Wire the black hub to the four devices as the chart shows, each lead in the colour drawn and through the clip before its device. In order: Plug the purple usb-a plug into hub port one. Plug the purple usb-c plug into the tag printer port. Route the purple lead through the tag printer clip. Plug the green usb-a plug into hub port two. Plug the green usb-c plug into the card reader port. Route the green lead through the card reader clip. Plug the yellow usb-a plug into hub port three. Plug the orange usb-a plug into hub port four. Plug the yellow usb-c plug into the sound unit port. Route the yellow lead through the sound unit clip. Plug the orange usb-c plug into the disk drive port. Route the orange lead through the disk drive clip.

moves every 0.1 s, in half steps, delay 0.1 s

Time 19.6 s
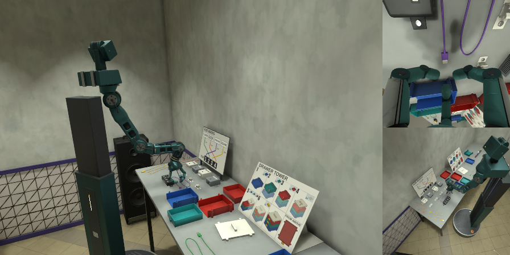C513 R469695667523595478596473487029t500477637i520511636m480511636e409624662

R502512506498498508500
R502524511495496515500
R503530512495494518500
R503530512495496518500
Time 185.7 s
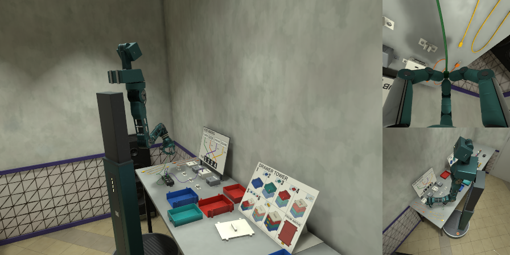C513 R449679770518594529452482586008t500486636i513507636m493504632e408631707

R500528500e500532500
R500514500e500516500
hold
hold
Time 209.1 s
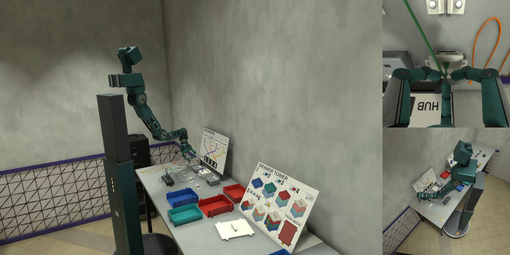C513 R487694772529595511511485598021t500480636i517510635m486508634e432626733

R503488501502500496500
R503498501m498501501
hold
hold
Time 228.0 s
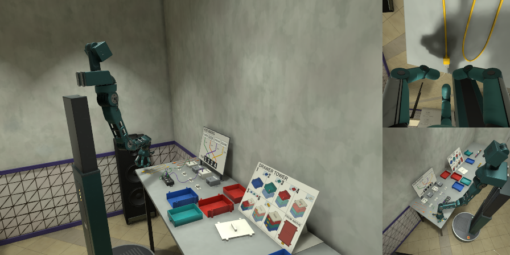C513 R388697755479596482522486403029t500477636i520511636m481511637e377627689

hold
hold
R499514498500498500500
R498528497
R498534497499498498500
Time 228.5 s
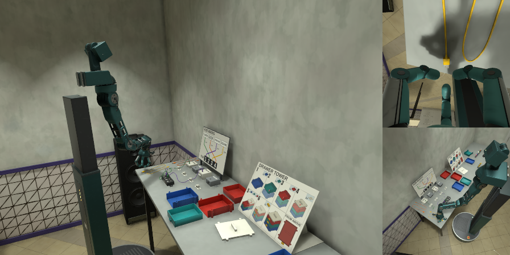C513 R388698755479596482523486404029t500477636i520511636m481511637e377627689

R499534498501496497500
R499532498
R499526498500500500500
R500518500
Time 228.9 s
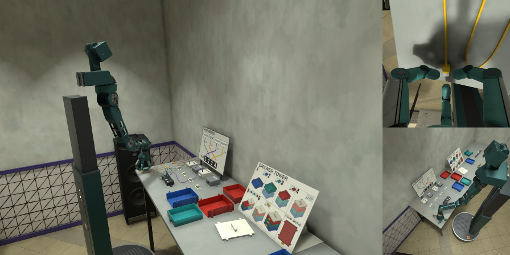C513 R387705754481596481524486404029t500477636i520511636m481511637e377626691

R501510502
R500506500
hold
R500502500
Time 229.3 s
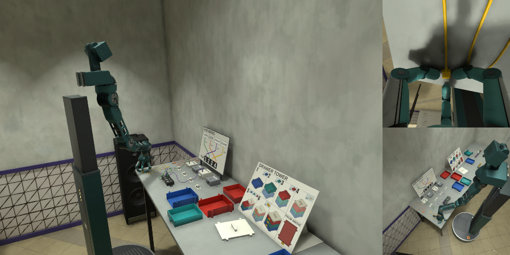C513 R387708754480596481524486404029t500477636i520511636m481511637e378625692

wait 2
Rt500503500i498499500m503499500
Rt500506500i496498500m504497500
hold
Rt500504500i496498500m504498500
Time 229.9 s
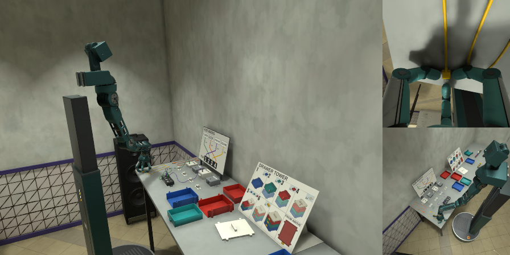C513 R387708754481596481524486404025t500480636i519511636m483510637e378625692

Rt500503500i496498500
Rt500500499i497498498m503498498
Rt500503498i494497497m505497497
Ri494496496m505497497
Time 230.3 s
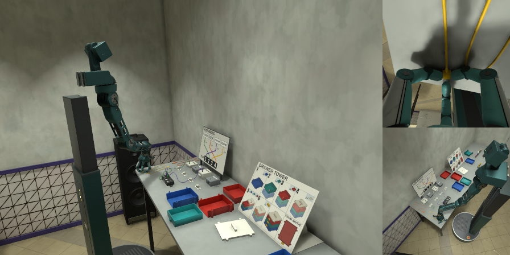C513 R387708754481596481524486404017t500483636i516509637m486508636e378625692

R500498500t500504498
R500492500
R500486500
R500480500
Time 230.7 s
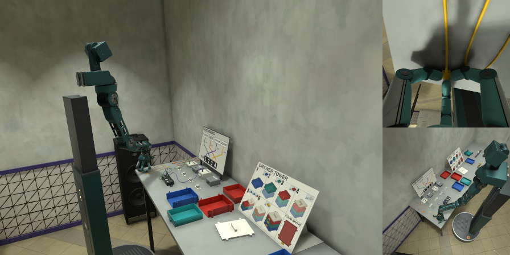C513 R387708754481596481524486404014t500483636i516509636m491505634e378626692

R500476500
R500470500
R500466500
R499478498
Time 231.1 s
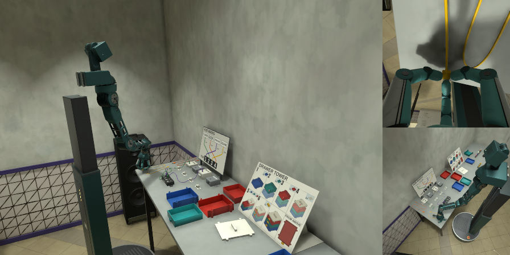C513 R387703754481596481524486404014t500483636i516509636m491505634e377626690

R500492500
hold
hold
R502488492500492500500
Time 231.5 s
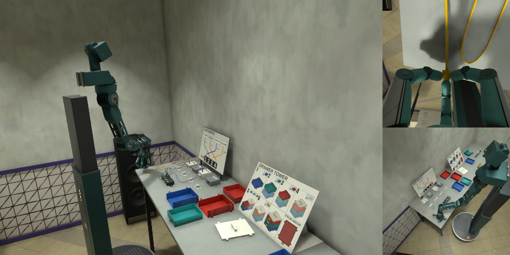C513 R387700754481596481524486404014t500483636i516509636m491505634e377627689

R504474483500484500500t500506497i492495495m503498498
R513466468499470498500t500507496i491495494
R522466457496456498500m503498498
R531470449496446498500i491495495m501499500
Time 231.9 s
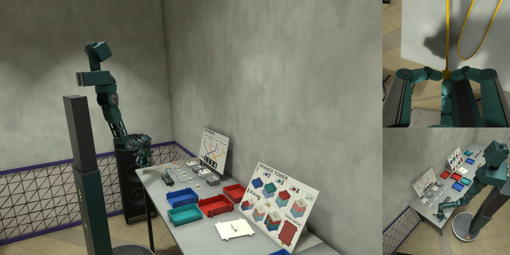C513 R389695751484596479536486408012t500483637i516509637m493504632e376627687

R534476447496440498500t500505497i492496496m499500501
R538482449498438497500i493496496m498501501
R541484449501440494500t500503498i494497497m497502502
R543490448505440490500i495497497m497502502
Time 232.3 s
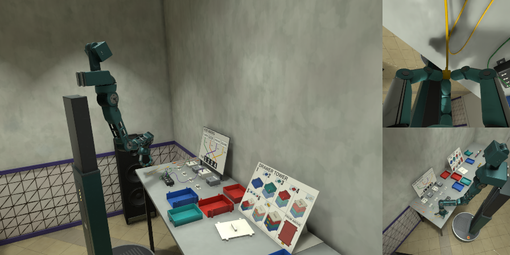C513 R396690739497596473571483431012t500483637i516509637m493504633e378627685

R545496449507440486500t500502498i496498497m497502502
R543500448509440480500t500502499
R543502448509442477500
R540500448508444476500t500503498i495497497m501500500
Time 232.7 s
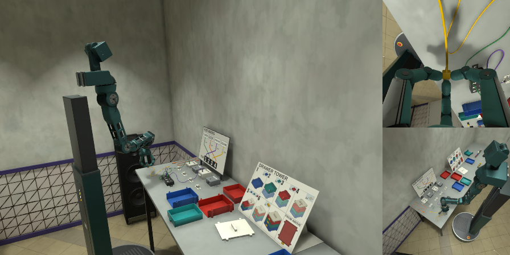C513 R405688730514597480590479462014t500483637i516509637m490506634e375629678

R538494449507444474500t500504498m502499499
R535490451504444473500t500505497i494497496
R534488454500444474500
R534488457494442476500
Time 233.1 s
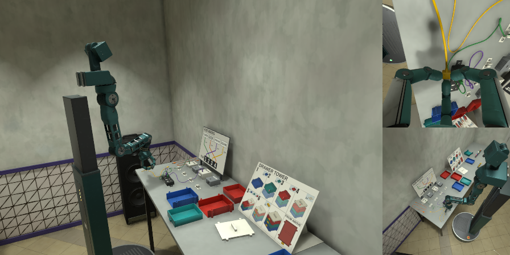C513 R415687717539592499592461505013t500483637i515509637m491505634e368631667

R533488459489442479500t500504498
R531490463485442484500i495497497m499500500
R529492464481444489500t500503498
R530496461476444492500
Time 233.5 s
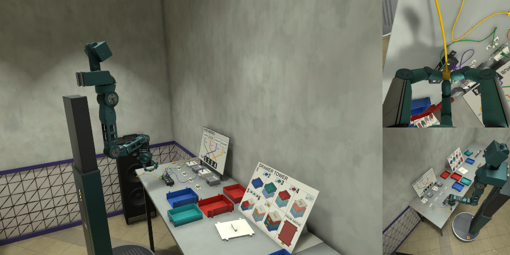C513 R423684709550586513574450544013t500483637i515509637m492505634e362631661

R529498460472442497500
R524502460472444501500
R523504461476446504500
R520506465481446503500
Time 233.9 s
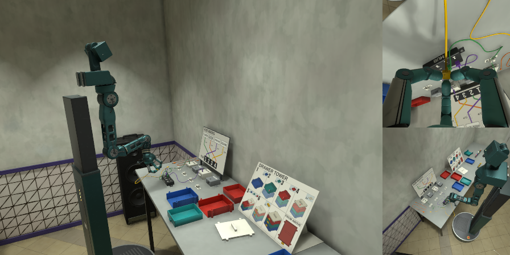C513 R429684700545587518546460579014t500483637i515509637m491505634e361631661

R519508466483444504500
R520508468491442504500
R524506470496442501500
R527504473498440494500
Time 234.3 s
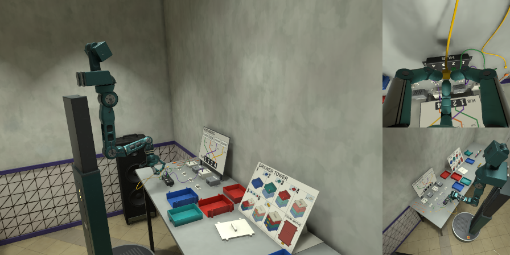C513 R433686693534591525510470595014t500483637i515509637m491505634e359630661

R531502475501440490500
R533502474500440486500
R531502475498442482500
R526506485498452487500
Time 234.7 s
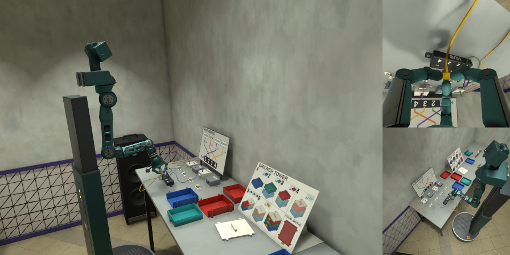C513 R440686687525589538466471590014t500483637i515509637m491505634e356630662

R521510499502462492500
R517508504501474494500
R512504504499486496500
R504502502501494497500
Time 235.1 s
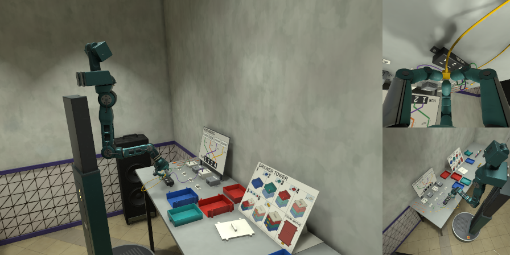C513 R444688686519587545439475575014t500483637i515509637m491505634e357630664

hold
hold
hold
hold
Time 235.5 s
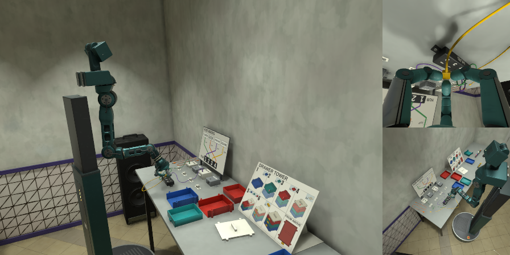C513 R445688686519587546437475574014t500483637i515509637m491505634e357630664

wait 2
R503520501495500503500
R504540499491500504500
R503548501491500504500
R500544500
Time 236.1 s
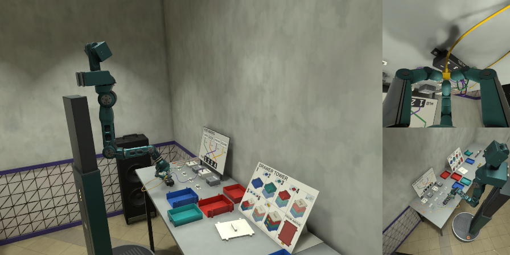C513 R445692686518589543437477574014t500483637i515509637m491505634e359630664

R500532500
R499520498502500499500
R499510498
hold
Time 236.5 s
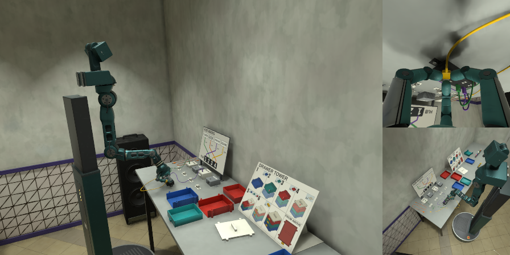C513 R445700686517589542437477575014t500483637i515509637m491505634e361631664

hold
R500504500508500497500
R500506500514500493500i496498497m499501501
R498508497519500492500t500502499
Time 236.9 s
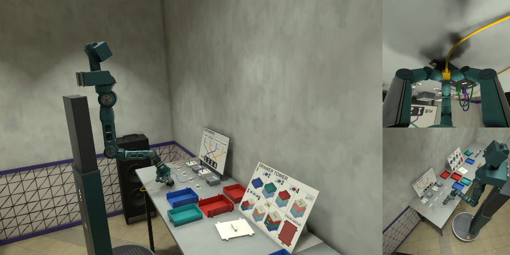C513 R445700686518588544437476574014t500483637i515509637m491505634e360631664

R498510497521500491500i496498498m498501501
R498512497514500493500i497498498
R499508498509500496500
R500510500506500498500t500501500i499499500
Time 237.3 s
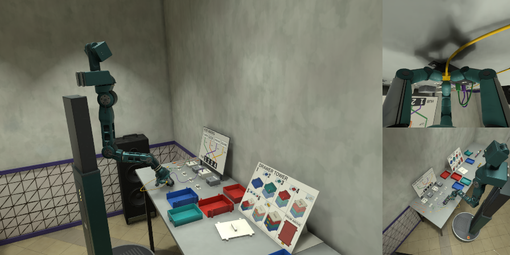C513 R445701686523580555436470571014t500484636i514508636m489506635e358630665

R500512500
hold
hold
hold
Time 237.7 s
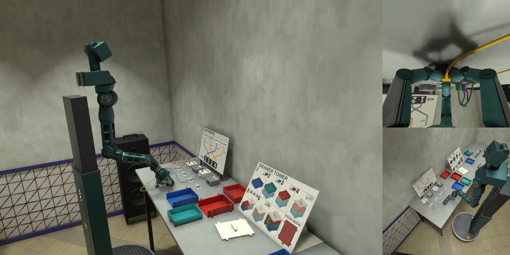C513 R445702686524578557435469570015t500484636i515508636m488507635e358630665

R500502500t500503499i496498499m503498499
R500500500t500506497i492496496m507496496
R500498500t500509494i488493492m510494492
R498494501498500501500t500508495
R498486501491498504500t500507496i490495494m507496494
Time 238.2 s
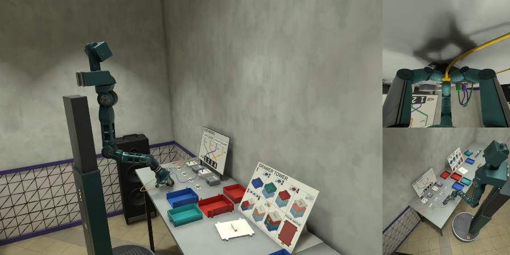C513 R445702686524579557435469570012t500485636i514508635m490506635e358630665

R498480501484502508500t500505497i493496496m505497496
R493484507483518511500
R484496515484532513500
R479502516485540514500t500506497i492495495m506496495
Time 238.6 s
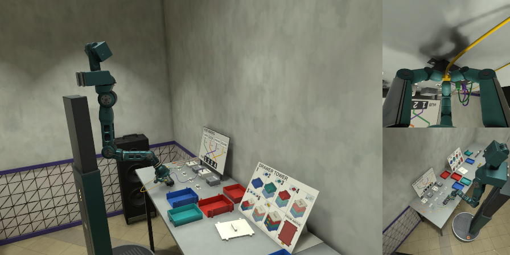C513 R444699687523586546444473578012t500484636i514508636m490506635e357630664

R479502516487542513500t500507496i491495494m507496494
R482502516487542513500t500508495i490494493m508495493
R482502516487542513500i489494493m509495493
R480502518487542513500
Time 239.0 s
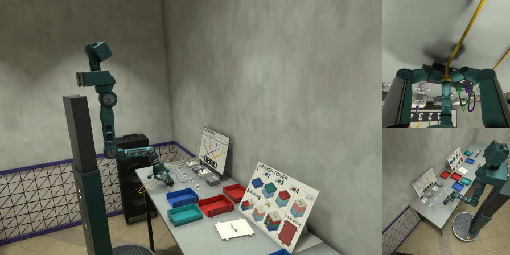C513 R439700690526592529473478594012t500485636i514508635m490506635e360631663

R479504516487540516500
R479504516487540516500
R481504515488538515500
R490514511492524510500
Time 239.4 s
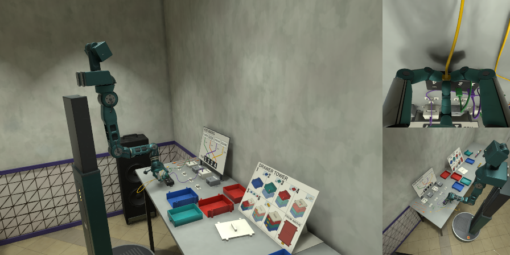C513 R435701693523597512505487599012t500485636i514508635m490506635e368631666

R502524506497508507500t500507496i491495495m507496493
R504520502t500505497i493496496m505496494
R506510501
R503504501m506496495
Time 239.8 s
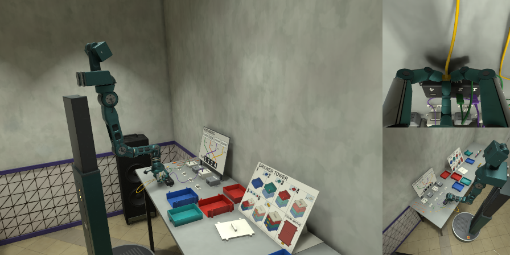C513 R435704694520598508512489599012t500485636i514508635m490506634e373630670

Rt500506497i492495496m506496495
Rt500507496i491494495m507495494
Rt500508495i490494494m508495493
Ri489493493m509494493
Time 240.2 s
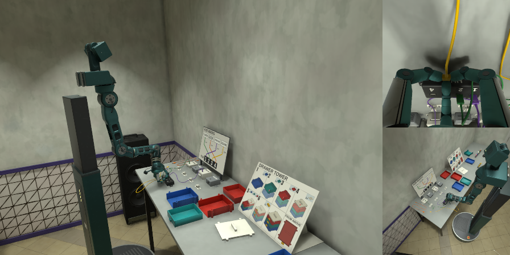C513 R435704694520598508512489599012t500485636i514508636m490506634e373630670

R506502501499500503500i490493493
R509500503
R512496504
R512494504
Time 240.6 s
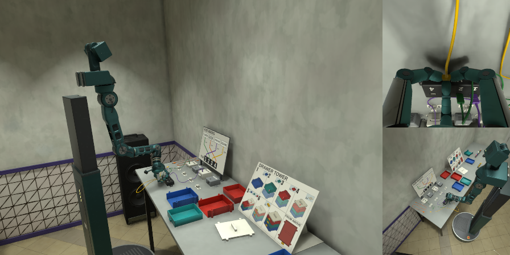C513 R436704694519598508512490599011t500485635i514508635m491505634e374630671

R509494503
R512492504
R512490504
R512492504
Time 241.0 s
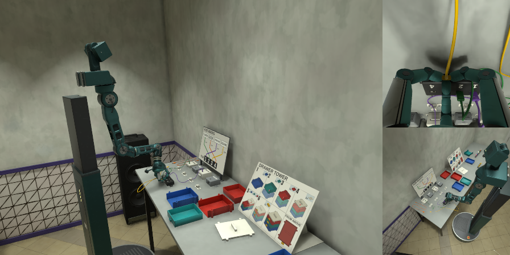C513 R436703694518598508513490599011t500485635i514508635m492505635e375630671

R510492505i490493494m508495490
R513492506501500497500
R513492506501500494500t500507496i490493494
R513492506503500493500i490493494
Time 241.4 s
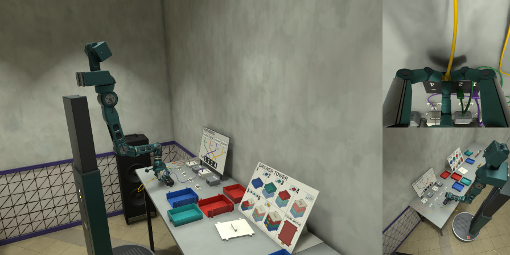C513 R437702694518598507513490599010t500485635i514508635m492504635e375630671

R513492506503500493500i490493494
R513494506503500493500t500508496i490492493m504497496
R513496506t500509495i489492492m502498499
R512496504503498493500i489491491m501499500
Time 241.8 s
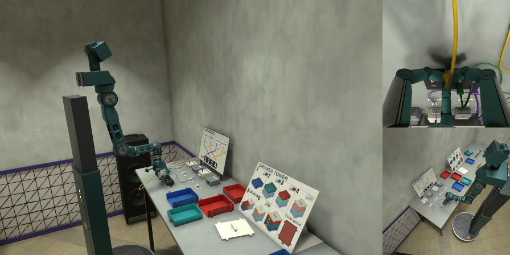C513 R438701695522597509512488599009t500484637i515508637m495503630e375630671

R509496503i489491491m501499500
R509496503503500493500i489491491
R510494505505500490500i490490491
R510494505506500487500i489490490
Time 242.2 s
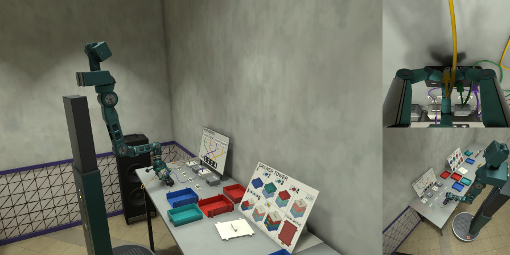C513 R439700695525596510512487598010t500484637i515509637m494504632e374630670

R507494503i489490490
R504492502t500510493i490490490
R504486502500500500500t500509493i490490491
R505482504501500504500t500510493i489489490m503498498
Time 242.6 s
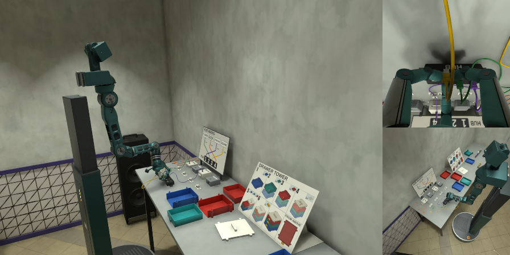C513 R439699695529595512511485598011t500484637i515509637m493504633e371631669

R514488507498498516500i489489490
R523498509496498527500t500508494i491490492m500499501
R525502510495498532500i491490492
R525504510495498532500i491490492
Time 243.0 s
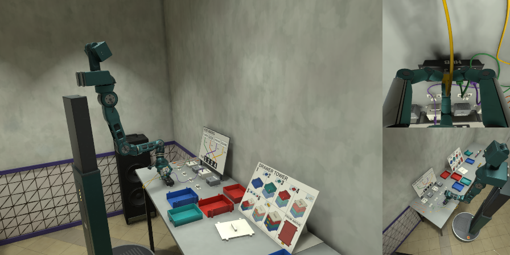C513 R442697697515598510512488599010t500485636i514508636m493504633e378630673

R527504511495498532500t500507495i493491493m498501501
R524502511494500530500t500507496i490494494m503498498
R513500506496500519500t500508496i489494493m505497497
Rt500507496i490495494m504498497
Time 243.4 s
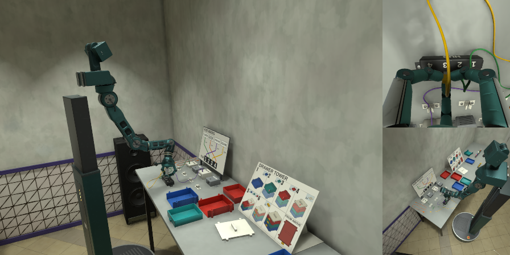C513 R447698699493600506513495599010t500485636i514508636m493504633e396624682

Rm503498498
hold
Rt500507496
hold
